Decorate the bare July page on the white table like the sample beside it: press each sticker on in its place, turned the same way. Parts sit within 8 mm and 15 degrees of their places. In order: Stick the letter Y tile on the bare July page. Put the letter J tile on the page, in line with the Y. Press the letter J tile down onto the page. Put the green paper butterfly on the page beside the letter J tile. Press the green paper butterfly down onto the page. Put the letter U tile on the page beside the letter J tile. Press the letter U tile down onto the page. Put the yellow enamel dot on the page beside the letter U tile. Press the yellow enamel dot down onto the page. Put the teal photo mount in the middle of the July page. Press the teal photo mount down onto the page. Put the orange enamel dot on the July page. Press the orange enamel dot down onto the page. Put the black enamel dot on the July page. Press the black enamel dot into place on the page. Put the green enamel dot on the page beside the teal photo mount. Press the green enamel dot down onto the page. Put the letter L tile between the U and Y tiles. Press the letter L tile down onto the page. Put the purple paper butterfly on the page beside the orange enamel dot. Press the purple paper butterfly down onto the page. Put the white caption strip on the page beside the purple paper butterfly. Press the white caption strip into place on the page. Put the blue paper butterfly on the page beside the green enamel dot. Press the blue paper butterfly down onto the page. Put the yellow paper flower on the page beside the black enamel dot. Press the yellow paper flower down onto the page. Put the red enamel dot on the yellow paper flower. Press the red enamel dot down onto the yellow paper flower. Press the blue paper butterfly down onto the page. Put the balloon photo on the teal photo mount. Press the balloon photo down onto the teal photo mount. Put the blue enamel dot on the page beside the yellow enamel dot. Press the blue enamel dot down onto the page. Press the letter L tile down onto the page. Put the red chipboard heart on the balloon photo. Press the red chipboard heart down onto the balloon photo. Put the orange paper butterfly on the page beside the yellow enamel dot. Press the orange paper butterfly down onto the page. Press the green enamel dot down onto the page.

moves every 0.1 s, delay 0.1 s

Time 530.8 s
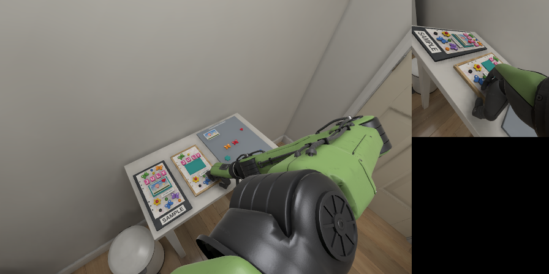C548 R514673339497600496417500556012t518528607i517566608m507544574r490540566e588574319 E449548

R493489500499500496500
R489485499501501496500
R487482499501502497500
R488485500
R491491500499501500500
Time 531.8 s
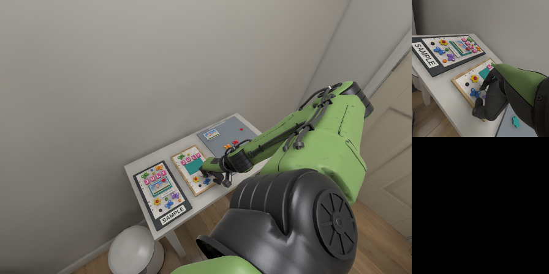C548 R507664338502600495419505558012t518528607i517566608m507544574r490540566e579563331 E449548

R500512500e500513500
R499517500e499518501
R499516500e499517501
R499510500e499510501
hold
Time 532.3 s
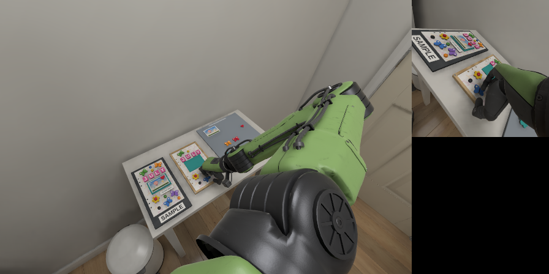C548 R507664338502600495419505558012t518528607i517566608m507544574r490540566e579563330 E449548

hold
hold
hold
R500502500499501501500
R500503500497501503500
R500503500
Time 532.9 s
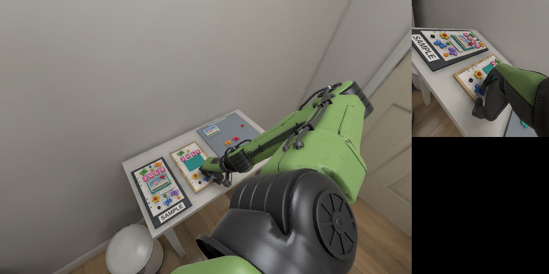C548 R507664338501600494419505559012t518528607i517566608m507544574r490540566e580564330 E449548

R500502500499499502500
hold
hold
hold
R501501499501500501500
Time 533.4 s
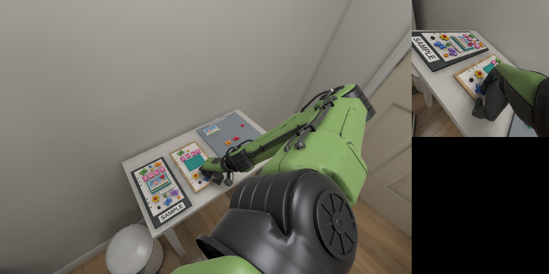C548 R507665338499600492419504558012t518528607i517566608m507544574r490540566e580565329 E449548

R501502499501500502500
R501503499501500503500
R500503500501500503500
R499502500
hold
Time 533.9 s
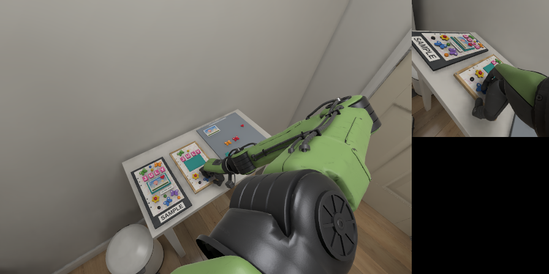C548 R507667338495600493419500558012t518528607i517566608m507544574r490540566e584570324 E449548

hold
hold
R500499500500500499500
R500498500499500498500
R500500500500500499500
R500502500501500501500
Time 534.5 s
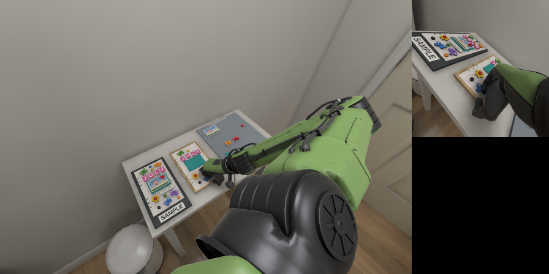C548 R507666338496600493419501558012t518528607i517566608m507544574r490540566e583568326 E449548

hold
hold
hold
hold
R500499500499500499500
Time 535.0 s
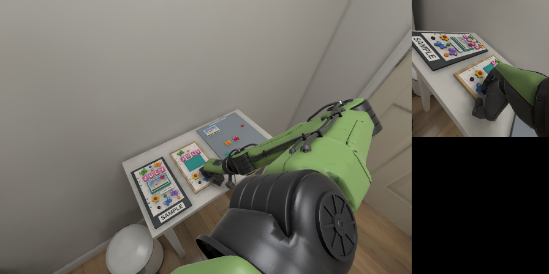C548 R507667338495600494419499558012t518528607i517566607m507544574r490540566e585570324 E449548

R500498500
R500500500
R500502500501500501500
hold
R500501499
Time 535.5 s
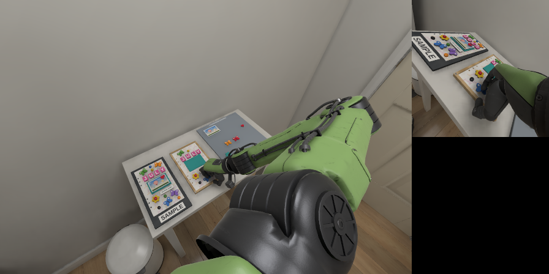C548 R507667338495600494419500558012t518528607i517566607m507544574r490540566e585569324 E449548

hold
hold
hold
R501498500499500498500
R500497500498500497500i500501501
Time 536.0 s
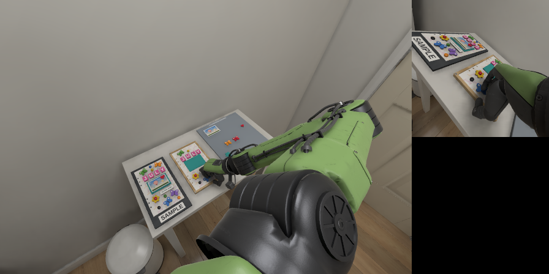C548 R507667338495600494419499558012t518528607i517566607m507544574r490540566e584569325 E449548

hold
hold
R500501499501500501500
R500503499502500502500
R500503500501500502500
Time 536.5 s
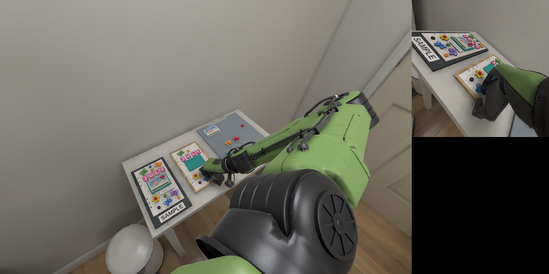C548 R507666338496600493419501558012t518528607i517566608m507544574r490540566e583568326 E449548

hold
R500499500499500498500
R500497500499500497500
R500498500499500498500
hold
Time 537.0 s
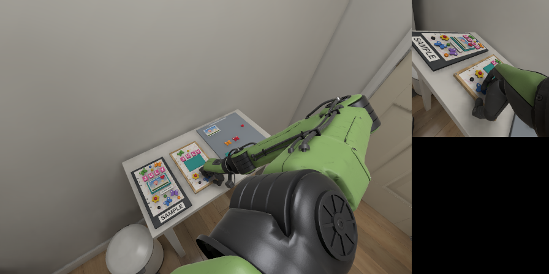C548 R507666338497600493419501558012t518528607i517566608m507544574r490540566e583567326 E449548

R500501500501499501500
R500503500502499503500
R500503500
hold
R500498500499500498500
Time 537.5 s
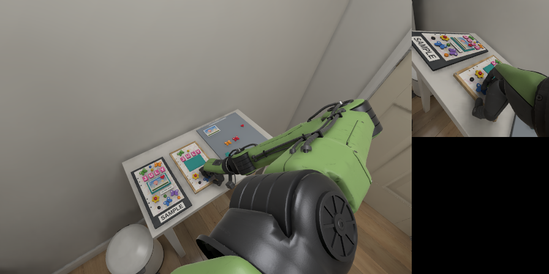C548 R507667339494600494418498557012t518528607i518566607m507544574r490540566e585570324 E449548

R500496500498500496500
R500496500498501496500
R500497499499501497500
R500496499501501497500
R500495499502501496500
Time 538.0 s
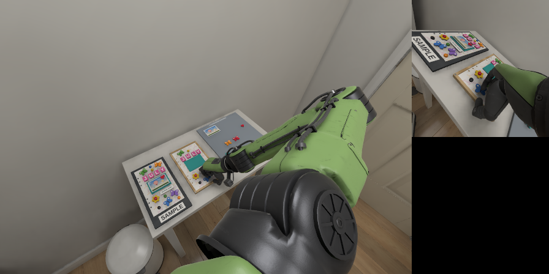C548 R507665338499600492419504558012t518528607i517567608m507544574r490540566e581565329 E449548

hold
R499499500
hold
hold
R500499500
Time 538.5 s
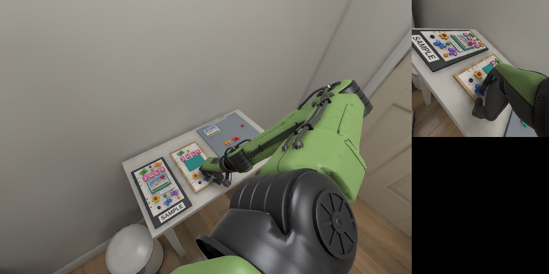C548 R507664338502600494419506559012t518528607i517567608m507544574r490540566e579563331 E449548

R500495500e500495500
R500488500e501489499
R500484500e501485499
R500486500e500487500
hold
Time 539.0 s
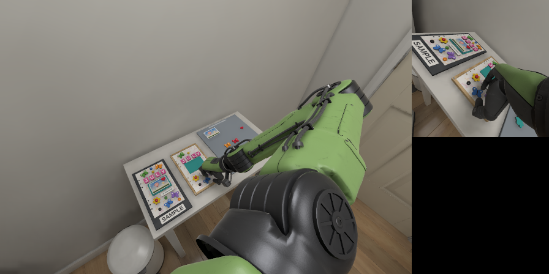C548 R507664338502600494419506559012t518528607i517567608m507544574r490540566e579563331 E449548

R500499500
hold
hold
R504502499501500499500
R508506499502499498500
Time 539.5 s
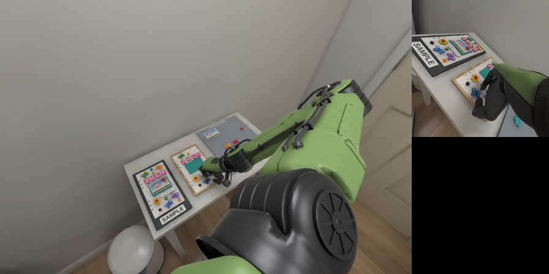C548 R507664338503600494419506559012t518528607i517567608m507544574r490540566e579563331 E449548

R512511500502498499500
R514515500501498501500
R511512500500499502500
R506508500
R502504500500500501500
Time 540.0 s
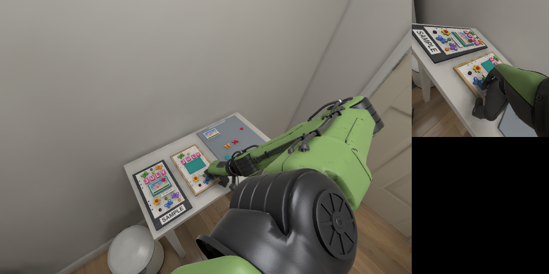C548 R513670338502600496418504557012t518528607i517567608m507544574r490540566e585570323 E449548

hold
hold
hold
R500503500500499502500
R500506500500499505500
R501506500500500505500
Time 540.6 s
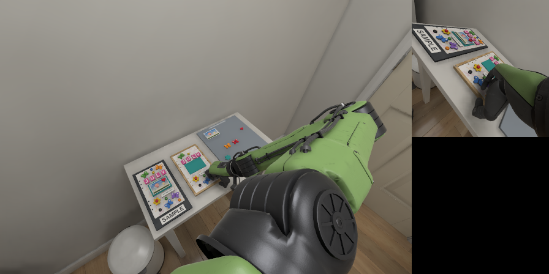C548 R514671338500600496417502556012t518528607i517567608m507544574r490540566e588573320 E449548

R500504499500500503500
R499502500501500502500
R498500500
hold
hold
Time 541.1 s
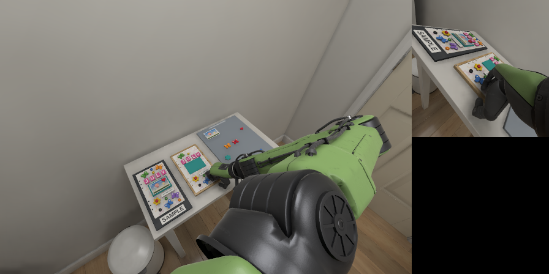C548 R513673338495600497417498556012t518528607i518566608m507544574r490540566e589576317 E449548

hold
hold
R499500500
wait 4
R499500499500500501500
hold
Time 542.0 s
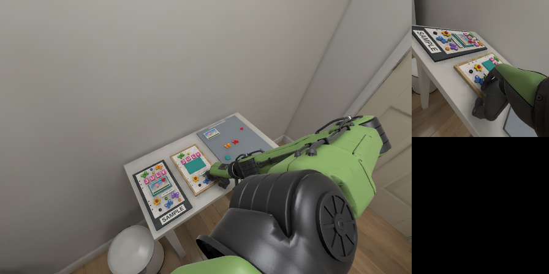C548 R513673338494600497418497556012t518528607i517566608m507544574r490540566e589576316 E449548

R500500500
hold
hold
hold
hold
Ri500500499
hold
hold
Ri500500501
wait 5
R501500500500500499500
R502499500499500498500
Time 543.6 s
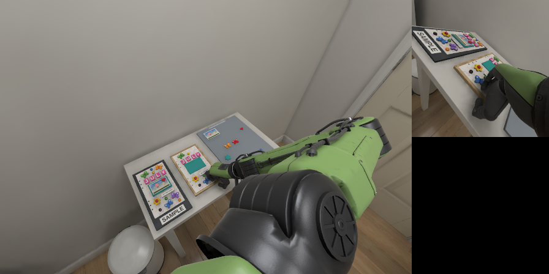C548 R513673338494600497418497556012t518528607i518566608m507544574r490540566e589576316 E449548

R502496500498500496500
R501493500498501494500
R499493500500501494500
R499494499502501495500
R500494499503501496500
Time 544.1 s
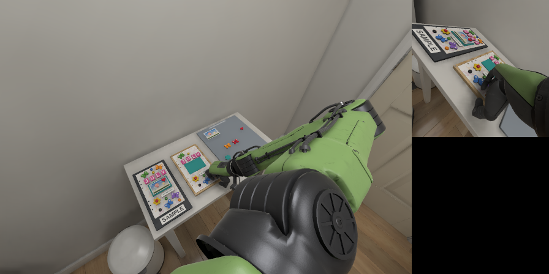C548 R514670338503600496418505558012t518528607i518566608m507544574r490540566e585569324 E449548

R500493500502502496500t499496500i499504500
R497495504500500499500t498490501i498510500
R493498510498498503500
R490498518495496506500t499494499
R489495525493495507500t500498499i500502499
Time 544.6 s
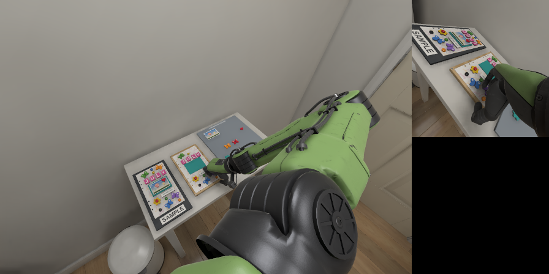C548 R512668341503600495418505557026t516519608i516575608m507544574r490540566e583567327 E449548

R489491533491496508500t499496502i499504502
R491485539490497509500
R494480542490498508500
R497477543491500506500t500499500
R499474542492502504500
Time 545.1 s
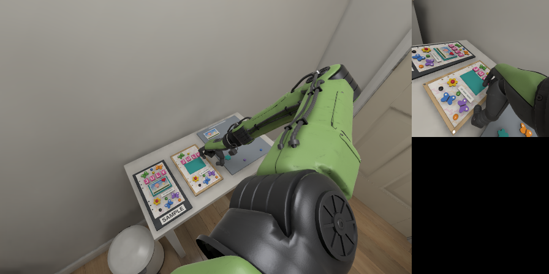C548 R507659363488597477414502552033t515514609i515580610m507544574r490540566e570555338 E449548

R501472541493503503500
R503472541495504502500
R504472540497506502500
R505472540498507501500
R506472540499509499500
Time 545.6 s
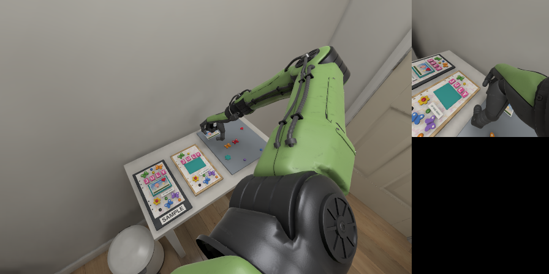C548 R508645383482594470419503558033t515514609i515580610m507544574r490540566e565549341 E449548

R505474540501510498500
R505477540504511498500
R505484535506512497500
R505491529507512497500
R503498519506509497500
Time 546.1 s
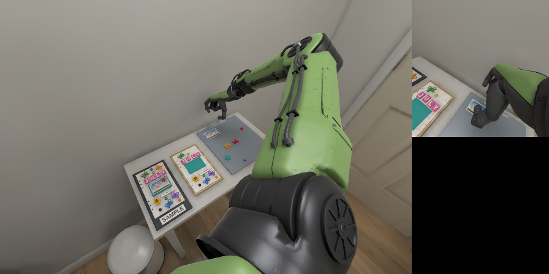C548 R511633404480596478432503573033t515514609i515580610m507544574r490540566e559544344 E449548

R502501511505506498500
R501502504
hold
R500500500501500500500
hold
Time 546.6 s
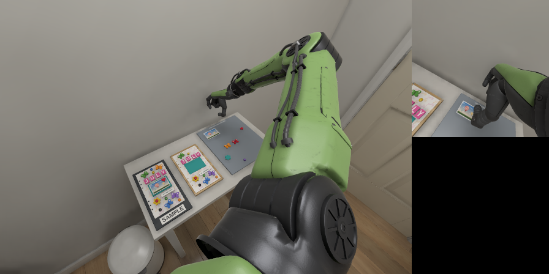C548 R512634408481597485438500578033t515514609i515580610m507544574r490540566e558544344 E449548

hold
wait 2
R500501499
R500506499e499506500
R500513500e499513500
R499520500e499519500
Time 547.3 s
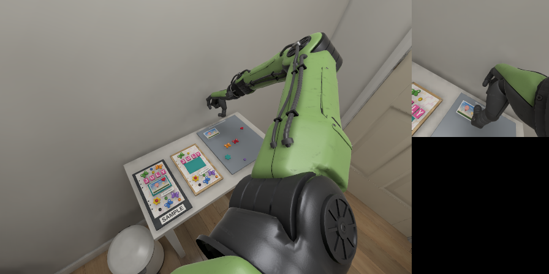C548 R512634408481597486438499578033t515514609i515580610m507544574r490540566e559543344 E449548

R499525501e499522500
R500528501e499523500
R500526501e499522500
R499525501e499522500
R499523501e499521500
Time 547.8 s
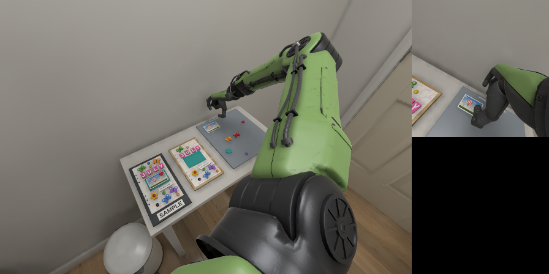C548 R512635408482597486438499579033t515514609i515580610m507544574r490540566e558544344 E449548

R499523502e499522500
R500523502e500522500
R499523501e500522500
R499524501e499522500
R499523501e499521500
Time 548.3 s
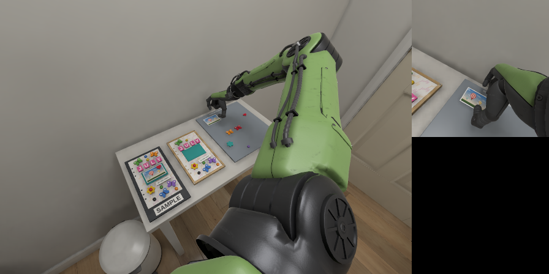C548 R512635408482597486438499578033t515514609i515580610m507544574r490540566e558543344 E449548

R500519501e499521500
R500512502e499516500
hold
R499500499
hold
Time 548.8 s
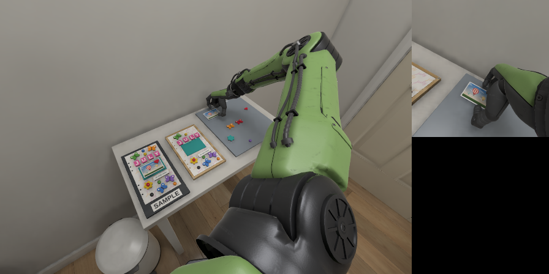C548 R511634409481597486438499578033t515514609i515580610m507544574r490540566e558544344 E449548

hold
hold
R497507503503504495500
R494513506506507492500t500501500
R495512504505506493500t500503499i500497499m500500499r500500499
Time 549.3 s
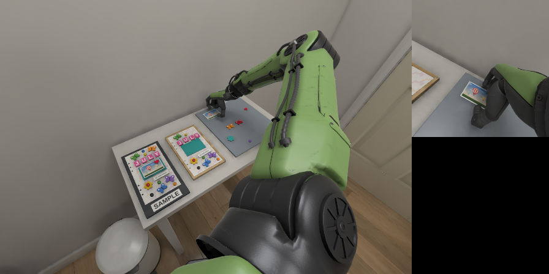C548 R510637410486599491442499581033t515514609i515580610m507544574r490540566e555543345 E449548

R498509501503503495500t501502498i501498497m499500500r500500501
R500505500t500502500i500498500r500500499
R500503499501501498500t500500499i500500499r500500501
R500501500t500502500i500498500m500500499r500500499
Rt500503500i500497499m501500497r500500498
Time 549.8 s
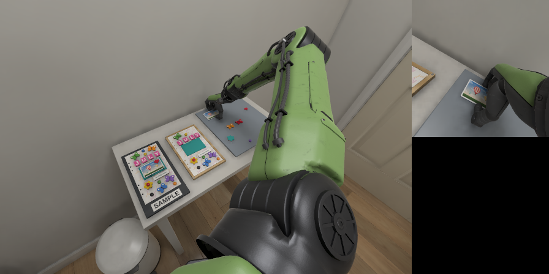C548 R510639411491599494444500583029t515516607i516577608m506544574r490540566e552542347 E449548

Rt501504499i501497498r500500497
Rt501506499i501495499m500500497r500500497
Rm500500497
Rr500501498
Ri500496499
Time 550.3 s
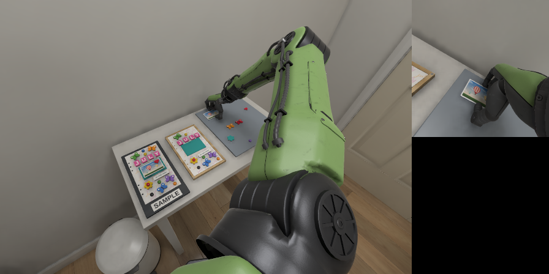C548 R510639411491599494444500583028t516517607i516576608m506544569r490540562e552542347 E449548

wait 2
R500498500e500497500
R500492500e500491500
R500483500e501484500
R500476499t500506499i501494499m500500499r500500499e502479499
R500474498e502478499
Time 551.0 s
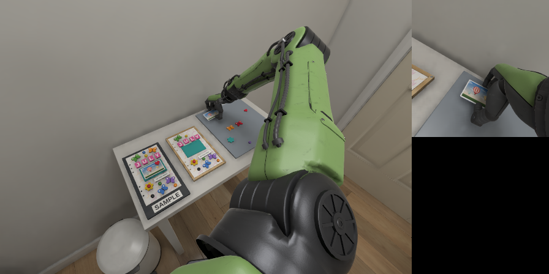C548 R510639411491599494444500583028t516517607i516576608m506544569r490541561e552541346 E449548

R500477499t500508498i501493498m500500498r500500498e501478500
R500484499e499482500
R500493499t500509497i501492497m500500497r500501498
hold
Rt500510498i501489497m500501498r500501498
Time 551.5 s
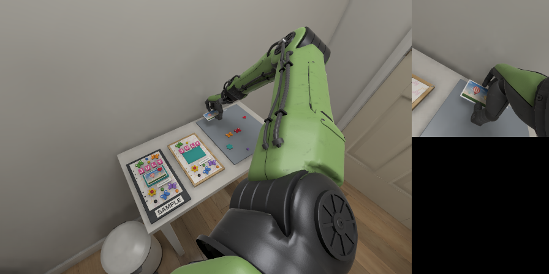C548 R510639410491599494444500583027t517518607i516577608m506544566r490542558e552542346 E449548

hold
hold
R496500493501500502500t500510497m500500499
R491502486502500504500
R485506477503500505500
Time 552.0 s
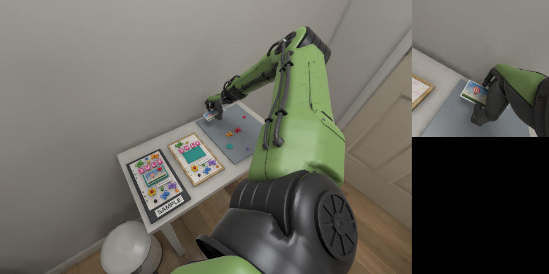C548 R509640409489599495444498583028t516518607i516577608m506545564r490543557e555543345 E449548

R481509469504500504500
R478511462503500503500
R477510457502500502500
R479508454502501501500
R481506453
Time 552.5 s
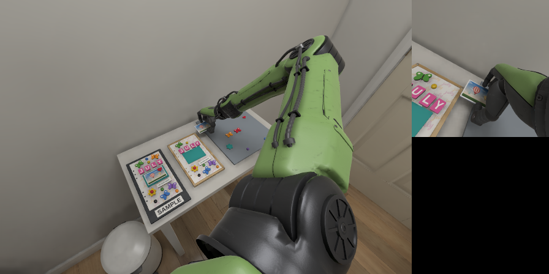C548 R499644392484599500445491583028t517518607i516577608m506545563r490543557e561545343 E449548

R484504452500500499500
R487503453499499497500
R491503459498499497500
R494503467496500497500
R498504478496500498500
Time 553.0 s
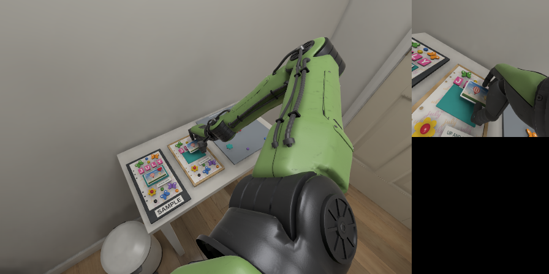C548 R491646367487599501445492583028t517518607i516577608m506545563r490543557e561546343 E449548

R500504487497500498500
R500505495496500498500
R499506499496499498500
R499506500497499498500
R500504500t499507498i501492498m500500499
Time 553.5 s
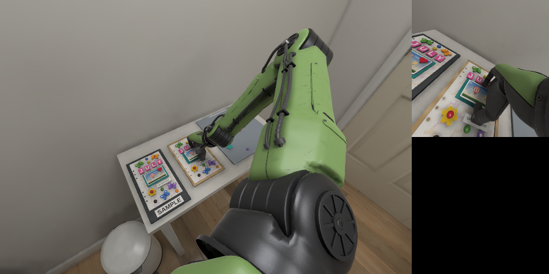C548 R491649361491599494444500583028t517518607i516577608m506545563r490543557e553542346 E449548

R500501500499501499500t500503499i501497499m500500499
Rt500499500i500501500m500500501
Rt500498501i500502500m500500501
Rt500497502i499503502
Ri499502501m500499504r500499503
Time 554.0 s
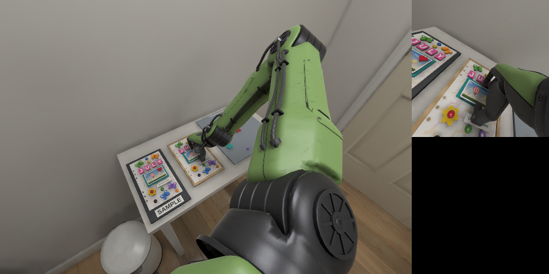C548 R491650361492599492445502584030t516517608i516578608m506545564r490543557e550541347 E449548

Rm500499507r500498506
Rt499499500m500499507r500498506
Rm500500506r500499505
R500499500500499500500r500500504
R501499499500500501500m500500502
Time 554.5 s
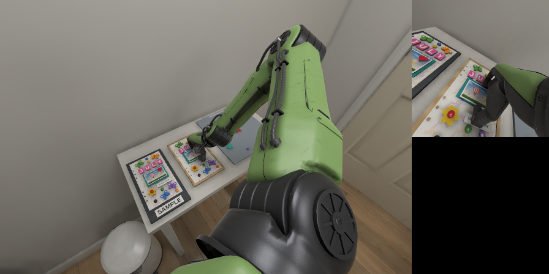C548 R491650361492599493445502583032t515514609i515580609m506543573r490540564e551541347 E449548

R503498493501504502500t500503499i500497499r500500501
R505498486501507502500t500501499i500499500m500500501
R507499483500509502500t500503499i500497499m500500499
R506500484499509502500t501506499i501494498m500500497r500500497
R504501491499505501500t501508499i501492498
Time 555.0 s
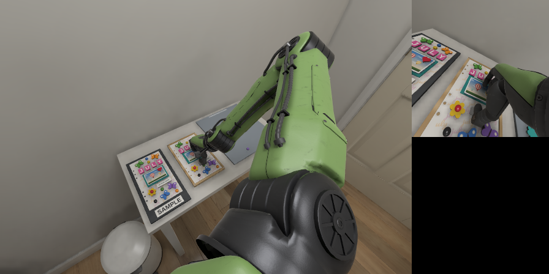C548 R493649355488599494454500589028t515517608i516577609m506543573r490540566e556545345 E449548

R501501497499502500500t501498499i500503499m500500502r500500501
Rt500495500
hold
R500500500
hold
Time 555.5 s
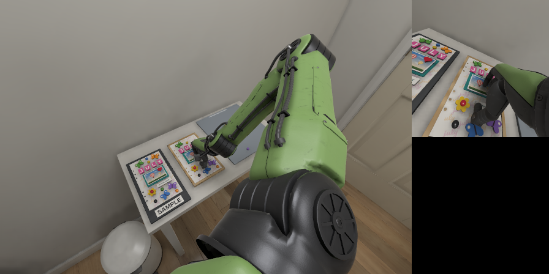C548 R494650353487599493457501590029t516517607i516578607m506543574r490540566e556545345 E449548

hold
R500496500e499495500
R500489500e499489500
R500486500e500486500
R500490500e500490500
hold
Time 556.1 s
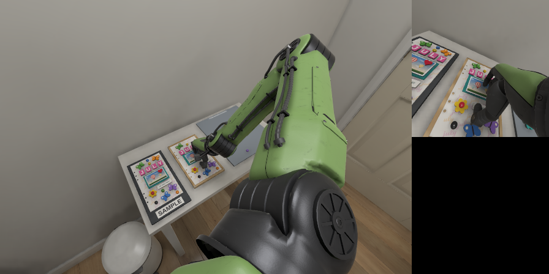C548 R494650353487599493457501590030t516516607i516578607m506543574r490540566e556545345 E449548

hold
hold
hold
hold
R499501500500498499500
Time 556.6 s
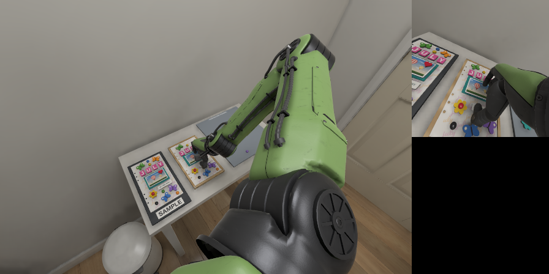C548 R494650353487599493457501590030t516516607i516578607m506543574r490540566e556545345 E449548

R499502500500496498500
R500504501500495497500
R501506501499495496500
R501506501499496497500
R500505501499497498500
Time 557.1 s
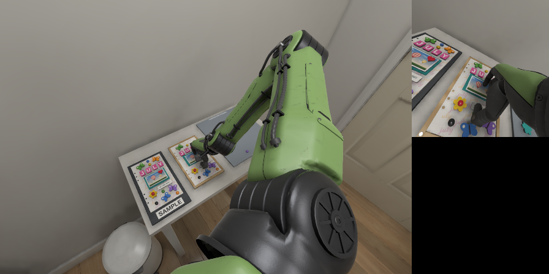C548 R494652354493599491450504586030t516516607i516578607m506543574r490540566e551543347 E449548

R500504500499498498500
R500503500
R500502500499500499500
R500502500
hold
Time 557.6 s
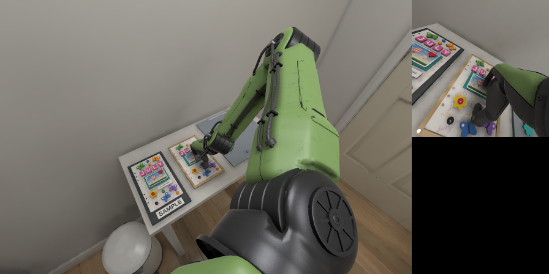C548 R494654354496599489448507585030t516516607i516578607m506543574r490540566e547542348 E449548

hold
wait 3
R499500500
hold
hold
hold
